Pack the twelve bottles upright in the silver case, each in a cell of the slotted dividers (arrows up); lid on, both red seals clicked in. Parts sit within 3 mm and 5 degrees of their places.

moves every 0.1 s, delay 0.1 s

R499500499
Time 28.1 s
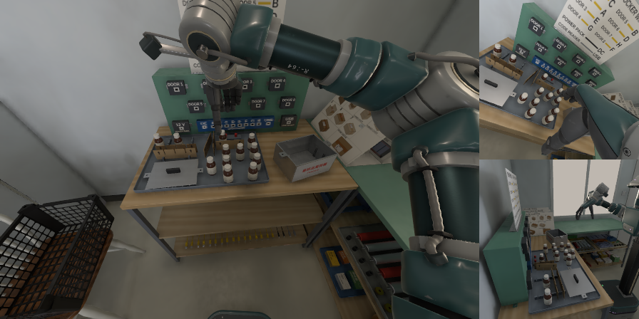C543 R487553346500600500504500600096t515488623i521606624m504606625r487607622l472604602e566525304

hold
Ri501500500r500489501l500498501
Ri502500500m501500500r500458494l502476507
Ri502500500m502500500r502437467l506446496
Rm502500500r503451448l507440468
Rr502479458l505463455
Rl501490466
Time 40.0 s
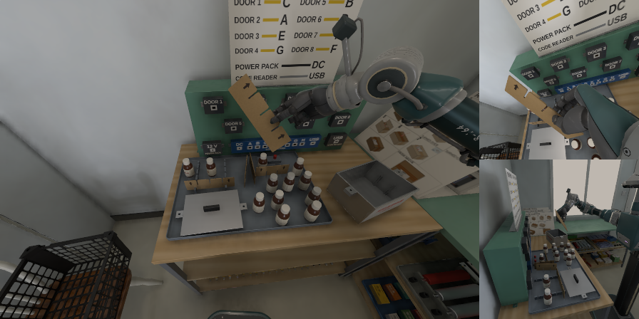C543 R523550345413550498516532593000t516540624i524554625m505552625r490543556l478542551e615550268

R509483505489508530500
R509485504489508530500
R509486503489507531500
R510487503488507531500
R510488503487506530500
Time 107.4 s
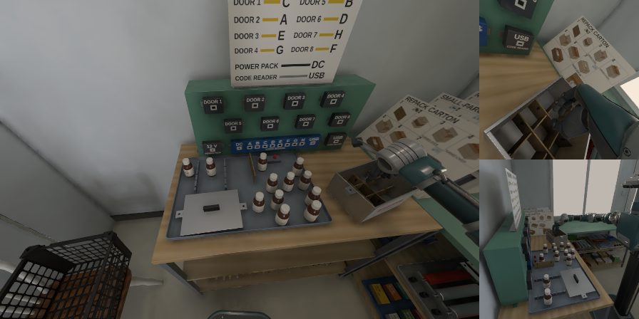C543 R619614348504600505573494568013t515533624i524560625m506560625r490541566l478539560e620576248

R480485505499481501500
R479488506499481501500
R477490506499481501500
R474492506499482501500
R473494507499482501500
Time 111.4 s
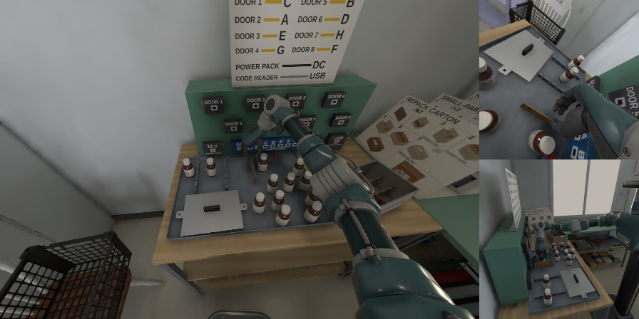C543 R513615379514599502401514489013t515533624i524560625m506560625r490541566l478539560e558577310

hold
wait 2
R499506499
R499513499
R499517499
R499518499
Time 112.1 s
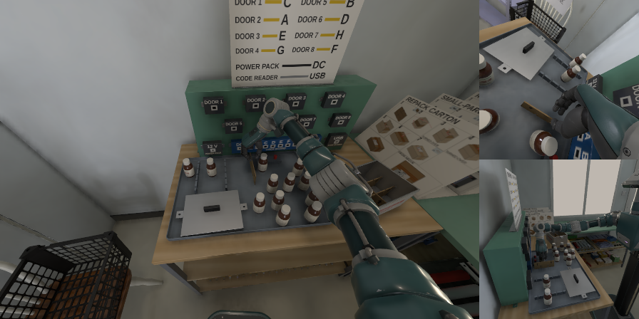C543 R513619380514599502401514490013t515533624i524560625m506560625r490541566l478539560e558579309

R499518498
R499517498t500502500i500498500m500497500
R499514499t500504500i500496500m500495500
R499512498i500496500m500495500
R499506498t500504500i500496500m500495500
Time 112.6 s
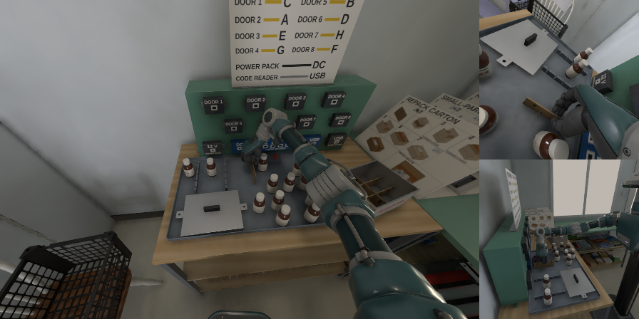C543 R513628380513599501401514490006t515536624i524557625m506556625r490541566l478539560e557583308

Rt500503500i500496500m500495500
R500499499t500503500i500495500m500496500
Rt499500500i500498500m500499499
Rt501508497i499497498m499496497r500500499l501500499
Rt502517493i498494496m499492495r500500497l501500497
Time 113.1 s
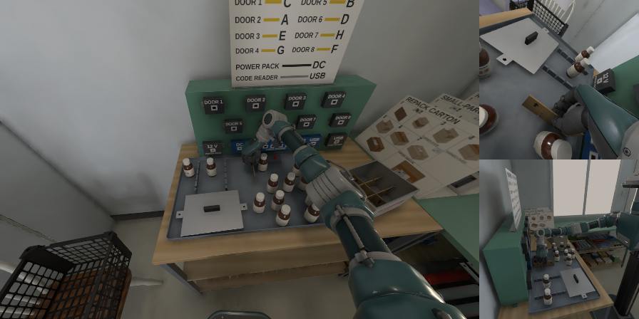C543 R513629380514599502401514490000t515538624i524553625m506552625r490541565l478539559e557583308

R499498499t503522491i498491496m499490495
R499491499r500500497l501500497e500492504
R499481499t502519492m499490495r500500497l501501497
R499471499
R499464498i497491496r500500497l500500498
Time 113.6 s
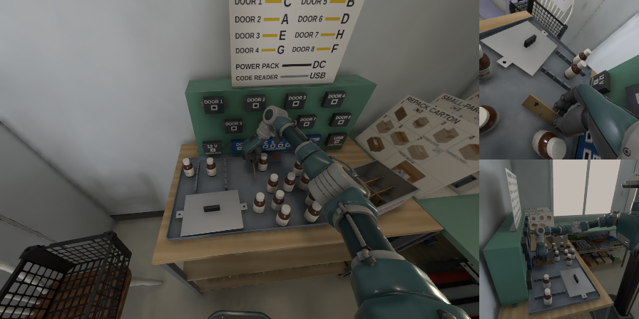C543 R513621380514599502401514490000t516540623i524553625m506552625r490541561l479540555e558579309

R500458498500501500500l500500498
R503457498499503500500r500501497
R511463496499507500500
R520472494500512501500l500501499
R527480492500516501500r499501499
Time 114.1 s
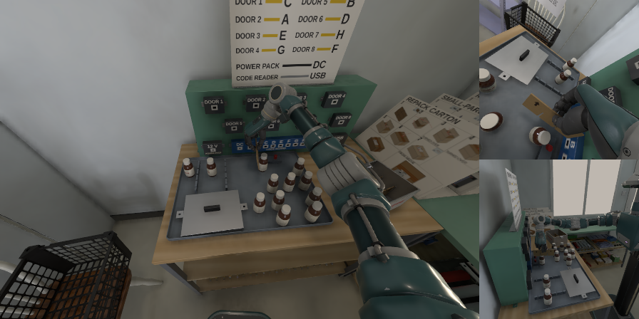C543 R518601378513599500401513500000t515540623i523553625m506552625r491541557l479540552e565573309

R529487492500518501500
R528492492500518501500e532504485
R528494492500518501500r500501499l500501499
R529496492500518501500
R529498492501518501500
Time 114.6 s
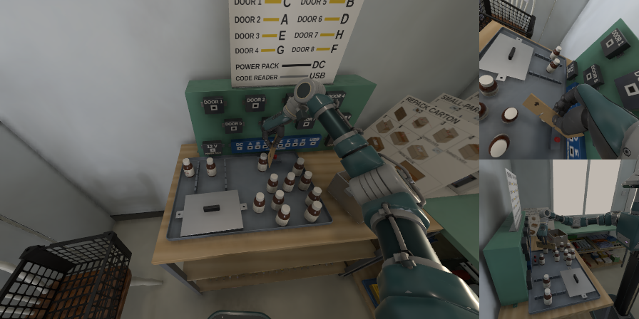C543 R534597374510599496406511533000t515540623i523553625m506552625r490543556l478541551e582576301

R529498491501518501500
R529499491500518501500
R529499492500518501500
R528500492501518501500
R528500491501518501500
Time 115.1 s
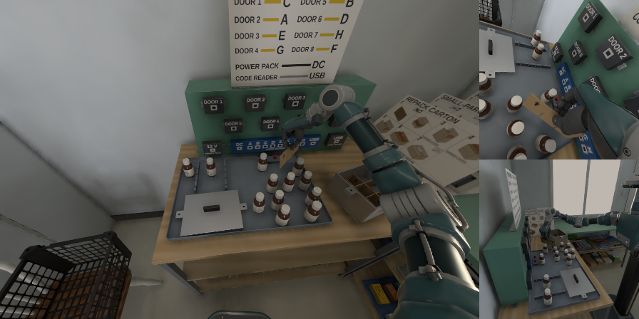C543 R550597370506600495423508563000t515540623i523553625m506552625r490543556l478542551e595579290

R529499492501518501500
R529499492501518500500
R529499492501518500500
R529500491501518500500
R529500491502518500500t501519492
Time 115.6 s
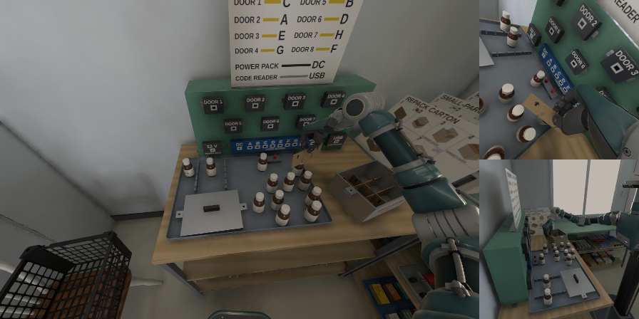C543 R567597367502600495449505586000t515540623i523553625m506552625r490543556l478542551e605580278

R529499491502518500500
R528499492501518500500
R528499492501518500500
R529499492502518500500
R529499491502518500500e513492479
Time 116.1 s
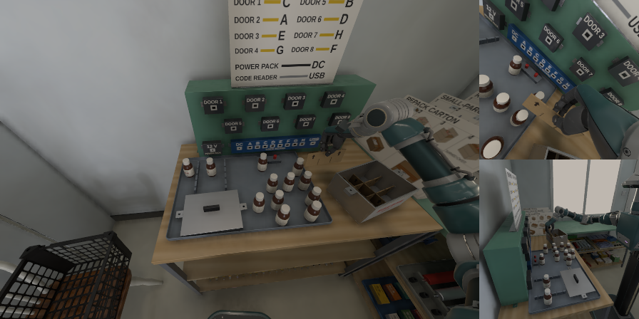C543 R583597363500600498481502598000t515540623i523553625m506552625r490543556l478542551e613578267

R529499491501518500500
R528499491501518499500
R528500491501518499500
R528500491502519499500
R528499492502519499500
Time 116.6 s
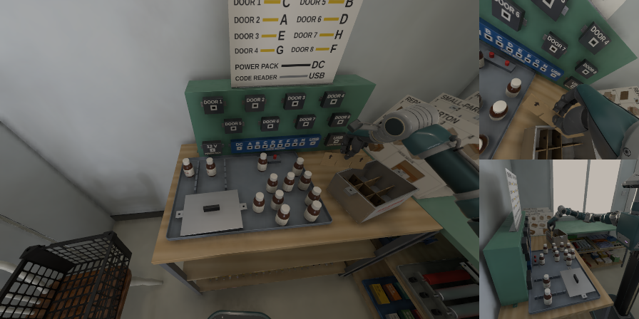C543 R599597359500600501516499599000t515540623i523553625m506552625r490543556l478542551e617574258

R528499492501518499500
R529499491501518499500
R529499491502518499500
R529498491502518499500
R528499492501518499500
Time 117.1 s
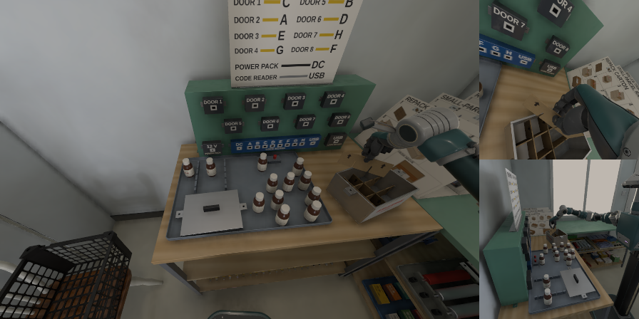C543 R615597355501600503548496588000t515540623i523553625m506552625r490543556l478542551e620572252

R528499492501518499500
R528499492501518498500
R527499491501518498500
R524499492501516499500
R521500493500513499500
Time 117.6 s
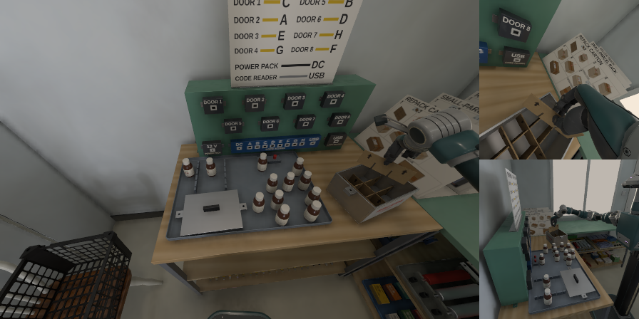C543 R631597351504600504574494567000t515540623i523553625m506552625r490543556l478542551e620571251

R515499495500510499500
R509499496500507499500
R504499498501504499500
R502499498
hold
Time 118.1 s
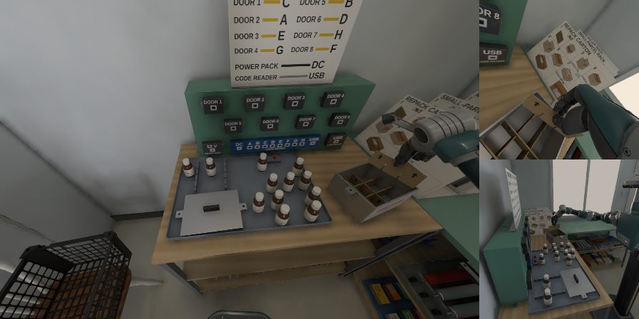C543 R636597349505600504581493558000t515540623i523553625m506552625r490543556l478542551e620571251

R499499499
hold
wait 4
R499504499501496499500
R499509500501492499500t500519492m499491495
R499512499
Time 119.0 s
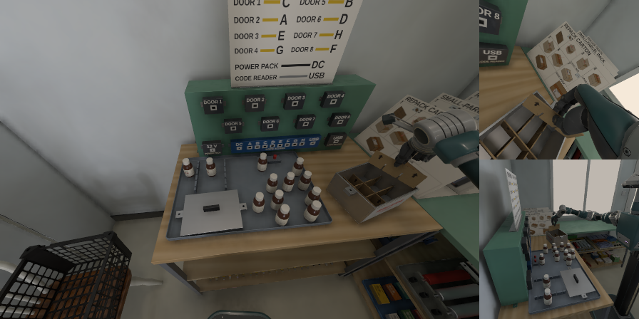C543 R637599350506600505579492561000t515540623i523553625m506552625r490543556l478542551e621571249

R498513499
R498515499501506500500
R499514499501513499500
R499514499500516499500
R499513500500515500500
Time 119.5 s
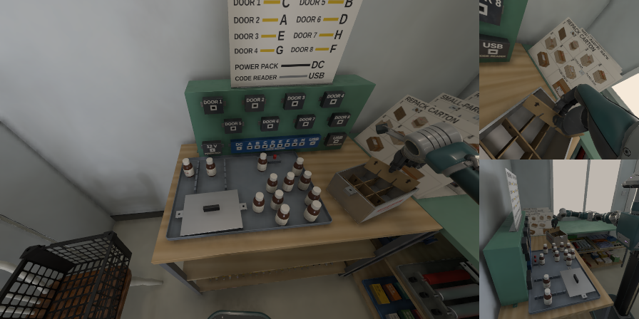C543 R636606350507600506582491556000t514540623i523553625m505552625r490543556l478542551e620573250

R499512499500510500500
R499509498500505500500
R499507498
R499506499
R499506500
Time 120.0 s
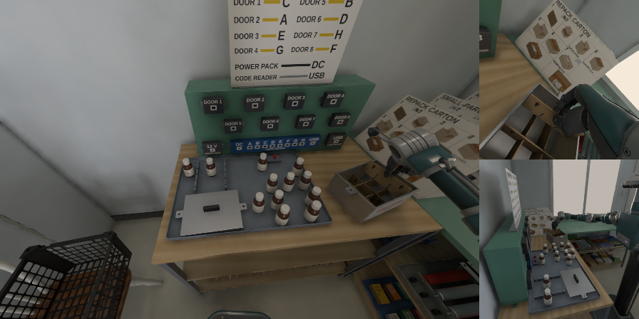C543 R637613350507600504590492542000t514540623i523553625m505552625r490543556l478542551e618577253

R499507499e500499501
R499511499
R499513499
R499510499
R499504499
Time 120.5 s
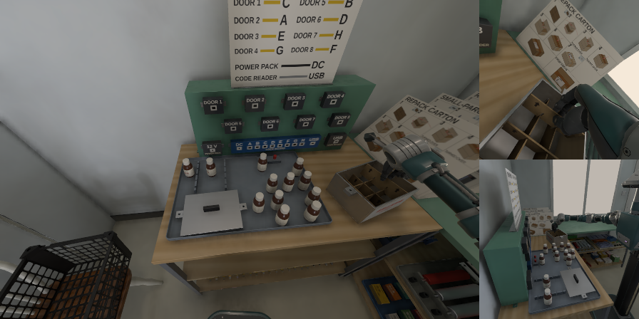C543 R636619350507600504590492542000t514540623i523553625m505552625r490543556l478542551e618578253

hold
hold
R499499499
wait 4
R498499499500501499500
R497499499500502499500
R497501500
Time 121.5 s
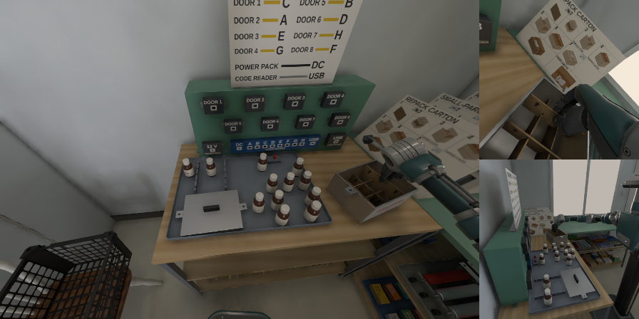C543 R636619350508600504591491542000t514540623i523553625m505552625r490543556l478542551e618579253

R498503500
R499504499
R499504498
R499504499
R499504499
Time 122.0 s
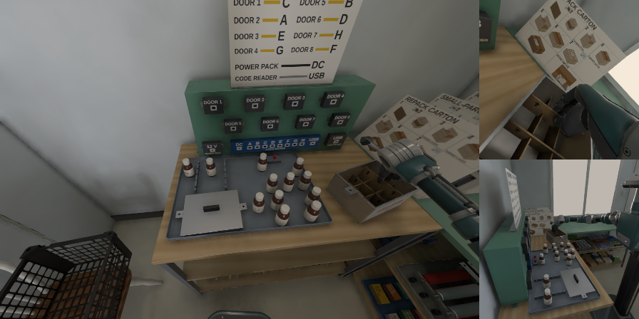C543 R636622350508600504591491541000t514540623i523553625m505552625r490543556l478542551e617579253

R499504499
R499504499
R499504499
R499504499
R499504499
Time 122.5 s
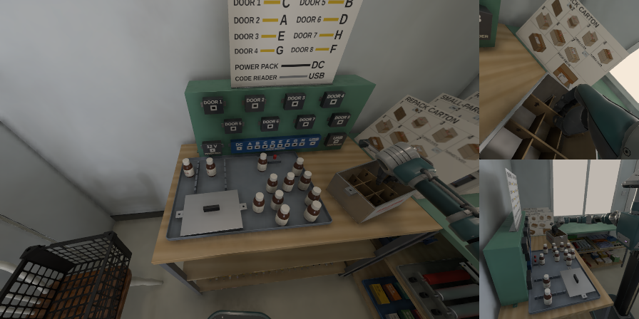C543 R636624350508600504591491541000t514540623i523553625m505552625r490543556l478542551e617580253

R499504499
R499504499
R499504499
R499504499
R499504499
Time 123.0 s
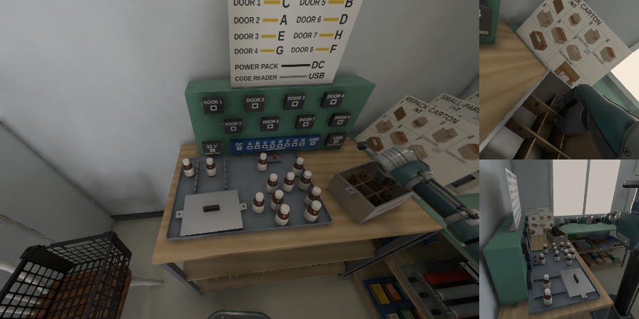C543 R636627350508600504591491541000t514540623i523553625m505552625r490543556l478542551e617581253

R499503499
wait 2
Rt500514495i499493497m500493497
R499500499t500505498i500497499m500498499
Rt500499500i500501500m500501500
Rt500499500i500501500m500501500
Rt500499500i499502500m500502500
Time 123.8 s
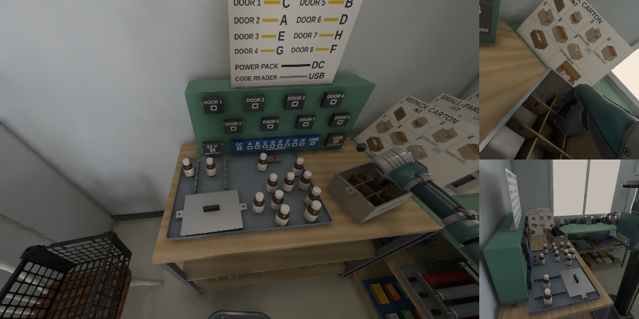C543 R636628350508600504591491541001t514538624i523555625m505553625r490543556l478542551e617582253

Rt500498500i500503500m500502500
Rt500497500i500504500m500504500
Rm500504500r500500501l500500501
Ri500502500m500504500r500500503l500500503
Rt501498500i501502500m501503500r500499504l500499503
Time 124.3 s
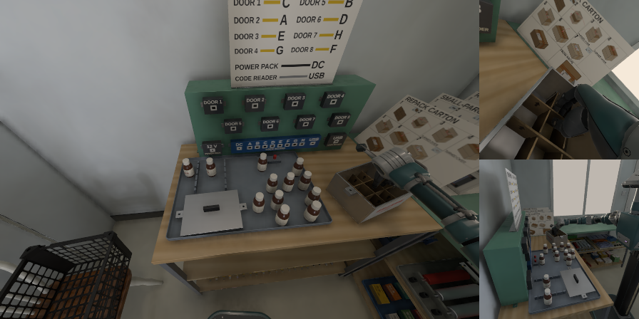C543 R636629350508600504591491541009t514535624i523559625m505558625r490543557l478541552e617582253

Rr500498507l501498505
Rl500499503
R499498499r500500503l500500503
R499492499t500500501r500500502l500500502
R499484499
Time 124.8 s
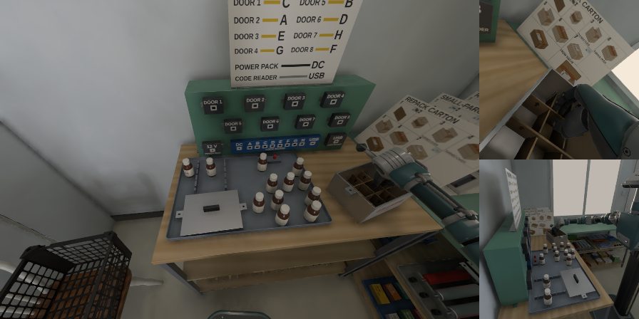C543 R636627350508600504591491541012t515533624i524560625m506560625r490541564l478540558e617581253

R499474499
R498466499r500500501l501500501
R498463499
R499467499l500499501
R499474499l500499501
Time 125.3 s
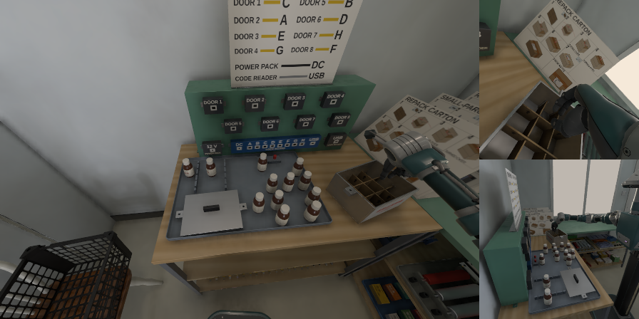C543 R636611350508600504591491541012t515533625i524560625m506560625r490541566l479539559e618577254

R499483499
R499491499
hold
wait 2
Rt500498500i500503501
Rt500489502i499514503m499493494
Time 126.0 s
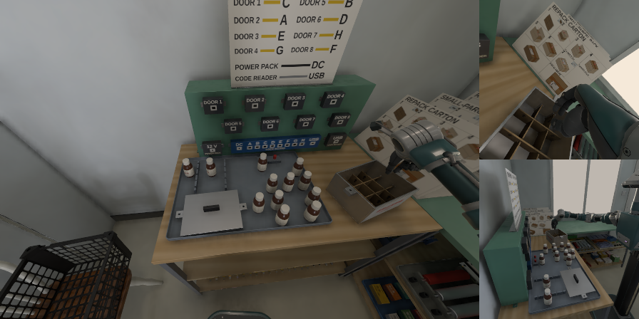C543 R636606350508600504591491541012t515533625i524560625m506560625r490541566l479539560e618576255

Rt500473502i497529503m499482476
Rt500463499i494536499m500483460
Rt500467496i495529495m501493461
Ri494516495m501500477
Rt500491498
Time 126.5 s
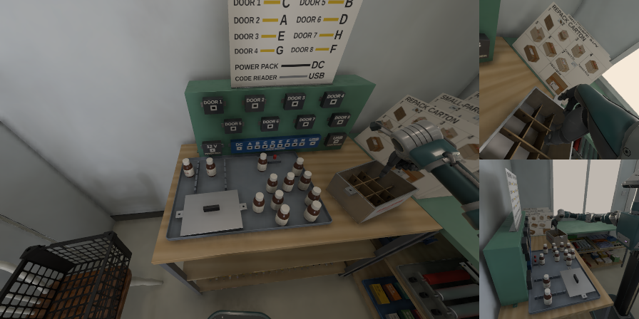C543 R636607350508600504591491541059t515497625i519600626m506541584r490541566l479539560e618576255

Rm500501496
Rm500501498
hold
Ri500504499
R495499499500499500500t500505501i500495500
R488499497501497501500t500511501i500489500
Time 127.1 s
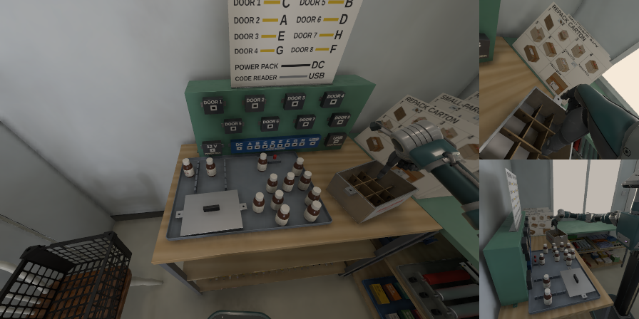C543 R636607350508600504591491541070t515488623i515603625m506543575r490541566l479539560e618576255

R479500495503495502500t500513501i500487501e505494489
R471500492504493503500t500513500i500488500
R462500490505490504500t500512500i500487500
R454500490506487506500t500512500i500489500
R449501489506486507500t500512500i500495500
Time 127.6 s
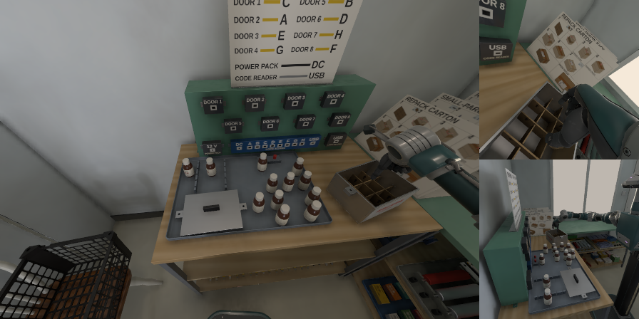C543 R621607347502599512585492553040t515508624i515581625m506543575r490541566l479539560e621572246

R447501489505486507500t500510500i500495500
R447501489505486507500t500501500i500496500m500500499
R448501489505486508500t501507499i501487498m500500497r500500498l500501498
R448501489504486508500t500502500i500499500m500501500r500499500l501500500
R448501489504485508500t500507499i500494499m500500501l501500500
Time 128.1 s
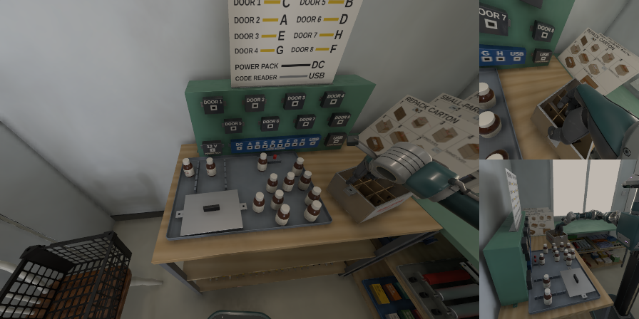C543 R592608341485597520569496572022t515520624i516570625m506543572r490541565l478539559e623569240

R453502490503487508500t499499501i499505501r500500501l500500501
R460501492502489507500t500498500
R469501494502491505500
R480500496501494504500i500501500
R488500497501497502500
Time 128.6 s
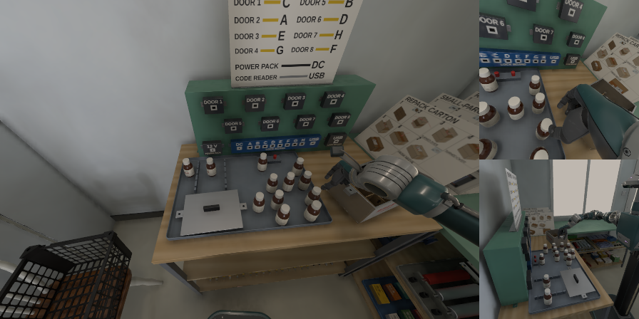C543 R571609337470593519553499585024t515519624i515574626m506543574r490540566l479539560e623570240

R493499498
hold
R499499500500500501500
hold
R499500499
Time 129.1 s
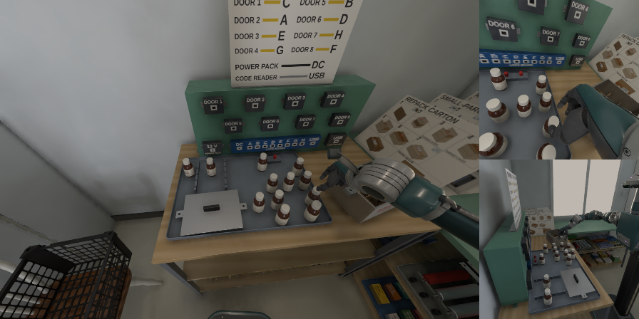C543 R569608337468593519551500586025t515519624i515574626m506543574r490540566l478539560e623570240

hold
hold
hold
R499506499
R499513498
R499517498
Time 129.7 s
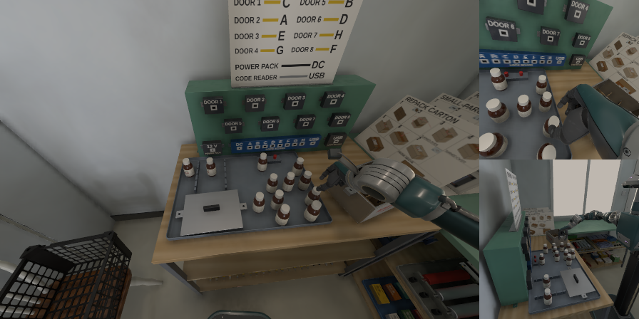C543 R569611337468593519551500586025t515519624i515574626m506543574r490540566l479539560e623570240

R499517499500499499500t500502500i500497500
R499516499t500505500i500495500
R499513499i500495500
R499507499t500504500i500494500
Rt500503500i500494500
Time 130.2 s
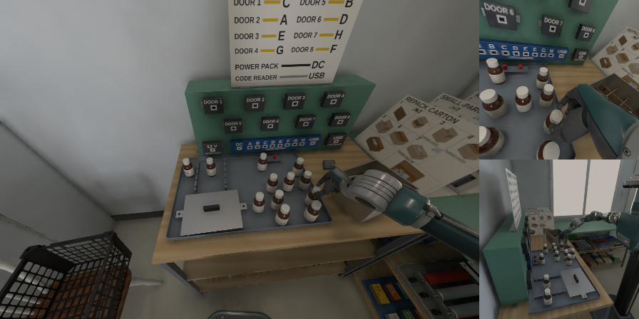C543 R569619337468593519550500586019t515523624i515570626m506543574r490540566l479539560e622572239

Rt500503501i500494500
Rt500503501i500494500
Rt500502500i500495499
Rt501511497i502488496m500500498r500500498l500500498
R499499499t501519494i503481493m500500497r500500497l501500497
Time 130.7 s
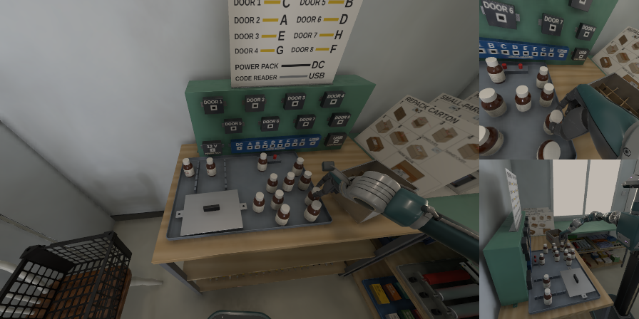C543 R569619337468593519551500586014t515525625i515564626m506543574r490540566l478539560e622572239

R499491499t502522493i503480493m500500497r500500497
R499481499t502523493i503479493m500500497r500500497l501501497
R499468500500499500500i504479492m500500497r500500497
R500458500500498500500i504478492m500500497r500500497l500500498
R506451502500497500500m500500497r500500497l500500498
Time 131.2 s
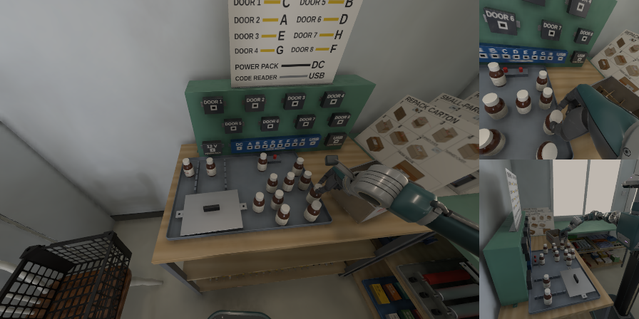C543 R569609337468593518550500587012t515527624i516563626m506544569r490540561l479540555e623569240

R512451505500497500500
R521458509500497500500m500500497r500501497l500501498
R529468512500497500500
R538481515500497500500m500500497l500501498
R543491517t503522493m500501498r499501499
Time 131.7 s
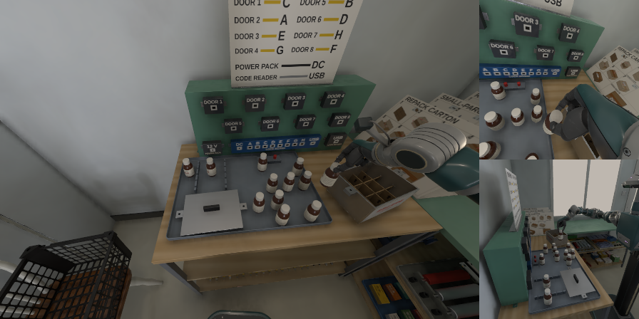C543 R580588341467593516545500589012t515527624i516563626m506544565r490541557l479541552e623565240

R543497517501498500500
R538499515501498500500e500497502
R527500510500499500500r500502499e500499502
R516499506
R507499503
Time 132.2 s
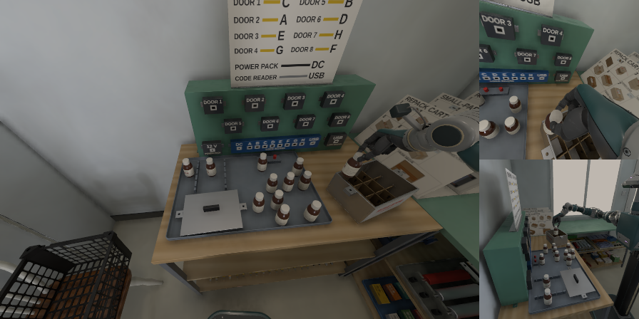C543 R600587349466593515542500591012t515527624i516563626m506545563r490543556l478541551e623565241

R503498501
hold
hold
hold
hold
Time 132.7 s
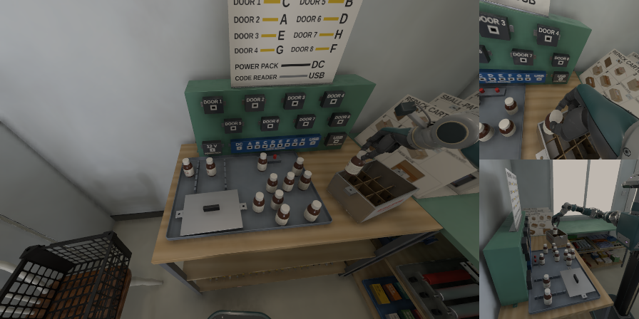C543 R602587350466593516542500591012t515527624i516563626m506545563r490543556l478541551e623565241

hold
hold
hold
R499507499
R500516499499499499500
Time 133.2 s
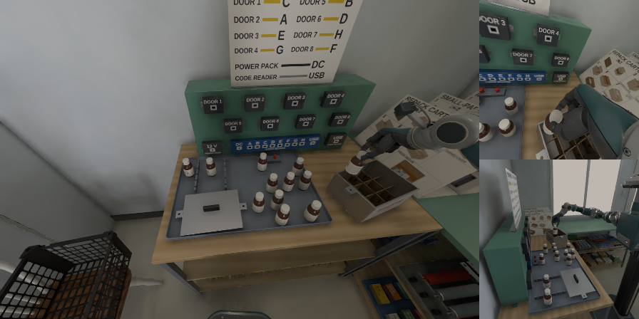C543 R602588350466593516542500591012t515527624i516563626m506545563r490543556l478541551e623565241

R500524499
R500528500499500500500
R499531499
R499533499
R499533498
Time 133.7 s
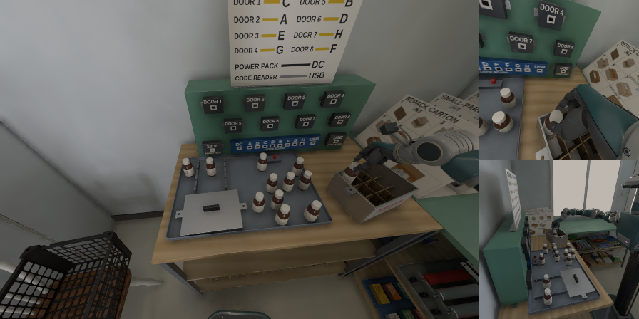C543 R602604350466593513541502591012t515527624i516563626m506545563r490543556l478541551e623566239

R499531499500500499500
R499524499t504522493i503479492
R499517499
R499513498
R499510499
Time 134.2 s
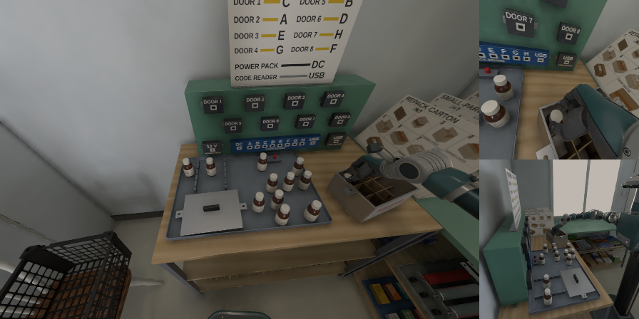C543 R602617350467593513541502591012t516527624i516563626m506545563r490543556l478541551e623568239

R499505499
hold
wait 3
R499499499500500500500
hold
hold
